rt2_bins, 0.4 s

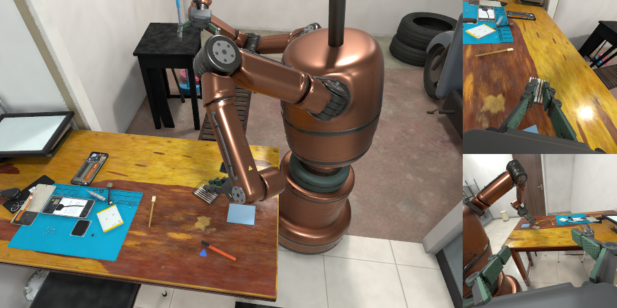R 604 -125 291, -12 96 -27, 98 15 13, 138. L 459 443 65, 66 -38 -65, -50 -87 0, 15. Camera 316 1023 842, 9 -68 -72, -99 -13 0

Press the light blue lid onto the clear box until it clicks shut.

0 128 128 128 128 128 128 0 90 157 136 132 135 170 132
